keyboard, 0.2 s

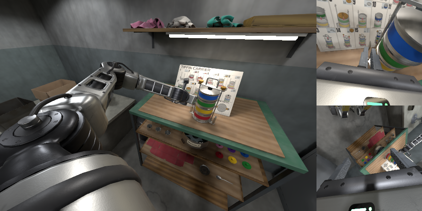R 309 81 -163, -26 85 46, -66 -50 55, 110. L 217 357 571, 62 51 59, 70 -1 -72, 8. Base. Head 49 35. Camera 1349, 0 58 81, 100 0 0

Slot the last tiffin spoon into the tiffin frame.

L> a23 r14 s30 k2 q5 j2
